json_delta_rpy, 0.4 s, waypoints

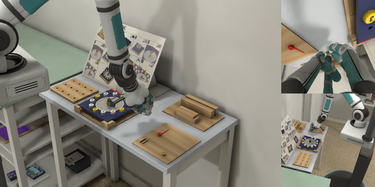R 540 -92 65, 44 6 -90, 84 32 43, 25, tips 0 28 99, 16 -4 149, 10 13 147, -10 14 146, -17 -4 149. Base. Camera -260 -1207 923, 50 71 -49, 81 -58 -1

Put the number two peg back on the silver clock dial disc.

{"arm": {"position": {"x": -8.8, "y": -2.0, "z": 0.9}, "rotation": {"roll": -8.6, "pitch": 18.2, "yaw": -8.3}, "thumb": {"thumb_x": 0.0, "thumb_y": 0.7, "thumb_z": 0.1}, "index": {"index_x": -4.0, "index_y": 0.5, "index_z": -2.1}, "middle": {"middle_x": 0.1, "middle_y": 0.0, "middle_z": 0.0}, "ring": {"ring_x": -0.1, "ring_y": 0.4, "ring_z": 0.0}, "little": {"little_x": 3.6, "little_y": 0.5, "little_z": -2.2}}, "base": {"forward": 0.0, "left": -0.1, "turn_left": 0.0}}
